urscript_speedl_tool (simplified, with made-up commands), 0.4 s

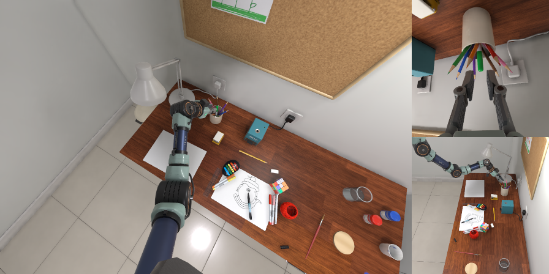R 29 660 414, 51 71 49, -66 -4 75, 22. Base. Camera 1580, 0 93 36, 100 0 0

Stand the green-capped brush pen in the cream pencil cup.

speedl(in_tool([-0.022, 0.002, -0.154, 0.00, 0.00, 0.00]), a=5)
rq_move(197)
set_base([0.000, 0.000, 0.000])
